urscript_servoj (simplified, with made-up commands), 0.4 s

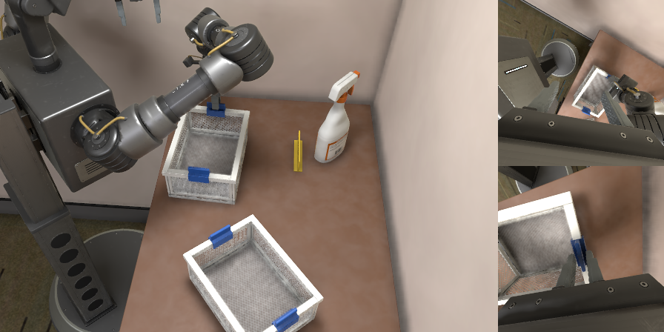R joints 118 18 -110 114 -69 20 52, 464 -120 151, 0 1 -100, 72 69 0, 20. L joints 157 5 -97 100 -71 65 73, 324 11 434, 0 0 -100, 87 -49 0, 80. Torso joints 739. Base. Camera -165 -1051 1166, 41 50 -76, 78 -62 1
right: servoj([2.0673, 0.3056, -1.9156, 1.9914, -1.2000, 0.3558, 0.9099])
right: rq_move(208)
left: servoj([2.7345, 0.0788, -1.6968, 1.7440, -1.2435, 1.1307, 1.2820])
left: rq_move(69)
set_torso([0.739])
set_base([0.000, 0.000, 0.0000])

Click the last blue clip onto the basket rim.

right: servoj([2.2698, 0.3537, -1.9013, 2.0373, -1.2117, 0.5488, 0.9111])
right: rq_move(69)
left: servoj([2.7360, 0.0795, -1.6984, 1.7430, -1.2442, 1.1322, 1.2795])
set_base([0.000, 0.000, 0.0004])
